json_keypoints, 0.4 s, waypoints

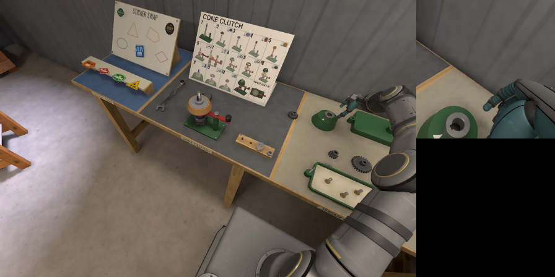R 694 -13 914, 0 26 -96, 100 0 0, 34, tips 12 7 105, 13 71 105, 6 36 62. Base. Camera 1 194 1459, 48 28 -83, 50 -87 0
{"arm": {"points": [694.0, -44.9, 1030.1, 667.3, -13.2, 914.3, 721.2, -13.3, 914.4], "thumb": [12.5, 7.4, 104.8], "index": [12.8, 71.3, 105.4], "middle": [5.6, 36.5, 62.4]}, "base": [0.0, 0.0, 0.000]}

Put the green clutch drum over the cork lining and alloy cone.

{"arm": {"points": [699.6, -22.4, 986.9, 673.2, 8.4, 870.8, 727.3, 8.3, 871.0], "thumb": [12.5, 7.2, 104.8], "index": [12.8, 71.5, 105.4], "middle": [5.5, 36.5, 62.5]}, "base": [0.0, -0.1, 0.000]}
